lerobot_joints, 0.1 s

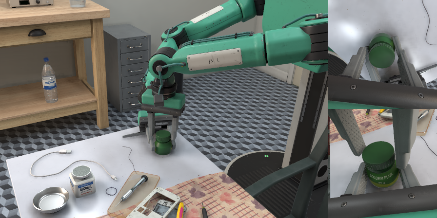R joints 65 16 -84 65 132 -25 109, 736 106 21, 27 89 -36, 96 -29 1, 49. L joints 94 16 -109 62 101 -76 87, 736 104 61, 0 1 -100, 67 -74 -1, 55. Torso joints 529. Camera 1153 827 564, -45 -77 -45, -87 49 2
{"right_j1.pos": 65.2, "right_j2.pos": 16.1, "right_j3.pos": -84.1, "right_j4.pos": 64.6, "right_j5.pos": 132.3, "right_j6.pos": -24.7, "right_j7.pos": 109.2, "right_grip.pos": 44, "left_j1.pos": 94.0, "left_j2.pos": 15.7, "left_j3.pos": -109.3, "left_j4.pos": 62.4, "left_j5.pos": 101.3, "left_j6.pos": -75.9, "left_j7.pos": 87.1, "left_grip.pos": 50, "t1.pos": 529.3}

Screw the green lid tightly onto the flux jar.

{"right_j1.pos": 65.2, "right_j2.pos": 16.0, "right_j3.pos": -84.0, "right_j4.pos": 64.5, "right_j5.pos": 132.3, "right_j6.pos": -24.8, "right_j7.pos": 109.1, "right_grip.pos": 35, "left_j1.pos": 94.6, "left_j2.pos": 15.7, "left_j3.pos": -110.6, "left_j4.pos": 62.5, "left_j5.pos": 102.7, "left_j6.pos": -74.9, "left_j7.pos": 109.1, "left_grip.pos": 50, "t1.pos": 530.0}
